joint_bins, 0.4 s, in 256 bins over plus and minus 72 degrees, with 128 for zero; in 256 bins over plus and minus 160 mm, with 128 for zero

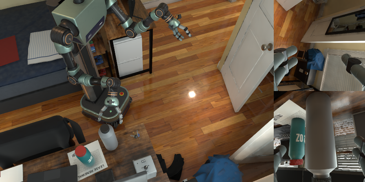R joints -1 8 112 -44 -90 -25, 459 -452 184, 25 -78 -58, 95 31 -1, 121, tips 0 -70 146, 12 69 146, -12 69 147. L joints 36 -1 106 0 -91 161, 686 224 394, 78 -3 -63, 59 -33 74, 79, tips 0 49 145, 12 -47 147, -12 -48 147. Torso joints 767. Camera 910 -868 1352, -28 48 -83, 90 44 -5

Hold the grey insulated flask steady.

131 145 115 144 133 138 221 128 132 128 128 122 128 128 122 128 128 128 128 128 128 128 160 128 128 128 128 128 128 128 128 128 128
